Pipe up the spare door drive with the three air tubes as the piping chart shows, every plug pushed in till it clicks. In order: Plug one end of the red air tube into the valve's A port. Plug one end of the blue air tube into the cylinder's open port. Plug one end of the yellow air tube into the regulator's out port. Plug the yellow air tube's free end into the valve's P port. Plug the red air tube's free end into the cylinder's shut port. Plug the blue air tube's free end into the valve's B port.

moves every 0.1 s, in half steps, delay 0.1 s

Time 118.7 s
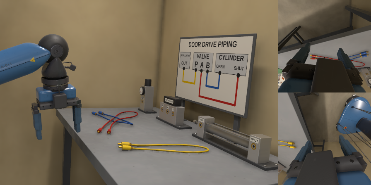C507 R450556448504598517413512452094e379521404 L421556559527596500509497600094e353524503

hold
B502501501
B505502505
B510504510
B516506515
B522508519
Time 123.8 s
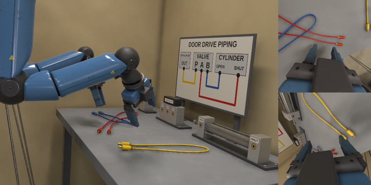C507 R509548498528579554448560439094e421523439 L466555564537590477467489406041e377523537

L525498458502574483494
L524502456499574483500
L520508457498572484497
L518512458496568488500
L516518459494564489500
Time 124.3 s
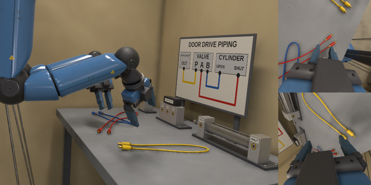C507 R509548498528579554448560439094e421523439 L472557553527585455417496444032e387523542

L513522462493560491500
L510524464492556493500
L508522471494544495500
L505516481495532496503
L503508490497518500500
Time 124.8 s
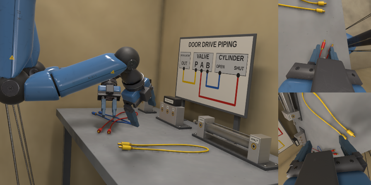C507 R509548498528579554448560439094e421523439 L475563544507580441401500488032e398522547

L500502497
hold
L500500500500498500503
L500500500500500500495
hold
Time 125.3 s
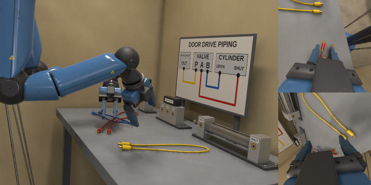C507 R509548498528579554448560439094e421523439 L475564544505580440400500491036e399522547

hold
hold
hold
hold
L503516498497504500500
L505536494496506498500
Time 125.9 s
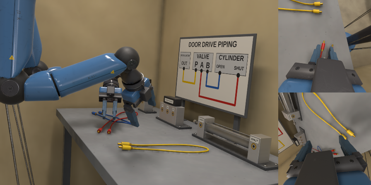C507 R509548498528579554448560439094e421523439 L475566543504579439400500493030e399521547

L505542491496506498500
L504538489497504500500
L501532489
L500524490500502500500
L498512494
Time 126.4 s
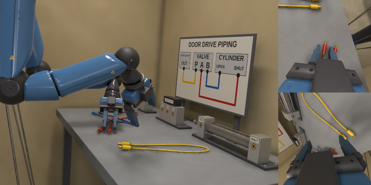C507 R509548498528579554448560439094e421523439 L476575541502578438400500496030e401521547

hold
L500500500
L500500500500498500470
hold
L500500500500500500500
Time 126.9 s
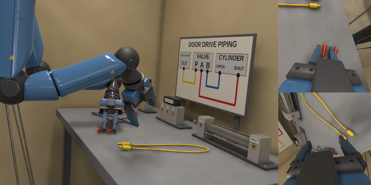C507 R509548498528579554448560439094e421523439 L476575541503578438400500495026e401521547

hold
hold
hold
hold
hold
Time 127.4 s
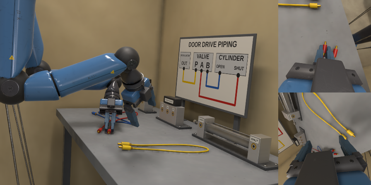C507 R509548498528579554448560439094e421523439 L476575541503578438400500496013e401521547

L502476499500490500500
L507454502500478500500
L515448513500464500500
L527454525500454500500
L538472536500448500500
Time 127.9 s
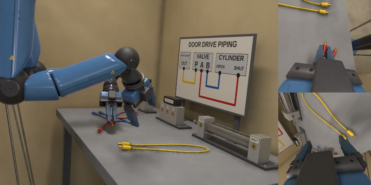C507 R509548498528579554448560439094e421523439 L480565544519579441405500470013e396522546

L547490547500444500500
L548498552501444502500
L548498552501444502500
L548498552500444500500
L546498553500442500500
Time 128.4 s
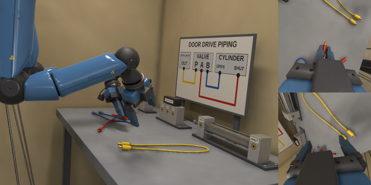C507 R509548498528579554448560439094e421523439 L494564559548579461438499422013e395522546

L545498554503442500500
L545498554503444500500
L544498557501444502500
L543498555501444502500
L543498555503444500500
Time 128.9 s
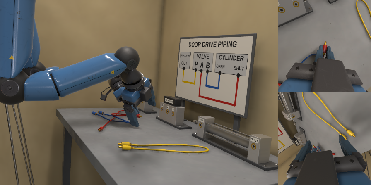C507 R509548498528579554448560439094e421523439 L505563573559580489482499402013e397522547

L540498555503444500500
L546496556500446500500
L551498556500448500500
L555498551501456502500
L557498547501466502500
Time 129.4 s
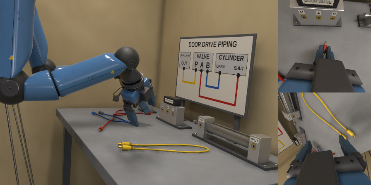C507 R509548498528579554448560439094e421523439 L520563590556580520534500406013e410518550

L548500536501478502500
L537500525500486500500
L517498512500492500500
R497498500
hold
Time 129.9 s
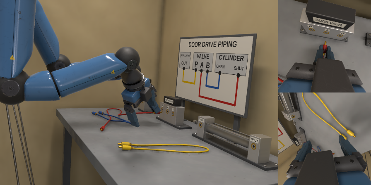C507 R509548499528579554448560439094e421523439 L526563595554580526543500410013e419514553

hold
L500500500
hold
hold
hold
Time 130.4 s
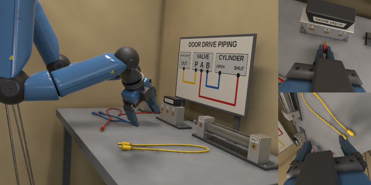C507 R509548499528579554448560439094e421523439 L526563595554580526543500410013e419514553

hold
hold
hold
L511496507
L521494514
L525494516
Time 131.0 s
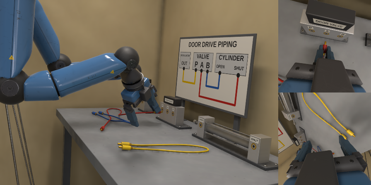C507 R509548498528579554448560439094e421523439 L529562596554580526543500410013e422513554

L520498512
L516498508
L514498505
L512498506
L511500504
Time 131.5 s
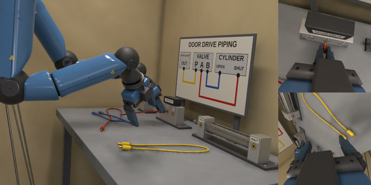C507 R509548498528579554448560439094e421523439 L533562599554580526543500410013e427509556

L508498504
L505498504
L504498502
hold
hold
L511498504
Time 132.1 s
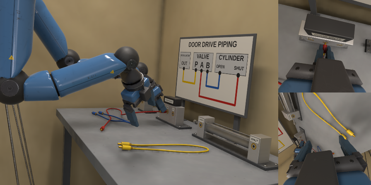C507 R509548498528579554448560439094e421523439 L534562599553581525543500410014e428509557

L519498508
L520498510
L523498510
L520498510
hold
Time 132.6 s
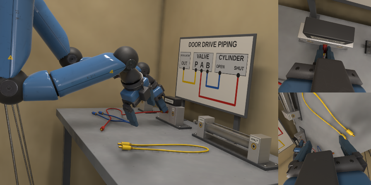C507 R508548498528579554448560439094e421523439 L536562600552581525543500410014e432506558

L504496502
L494496499
hold
R499498498 L495498497
L496498498
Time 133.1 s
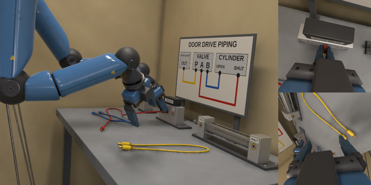C507 R509548499528579554448560439094e421523439 L536562600554580525543500410013e430508557

hold
hold
hold
R511500479 L497498500500500500516
R525500458 L500500500
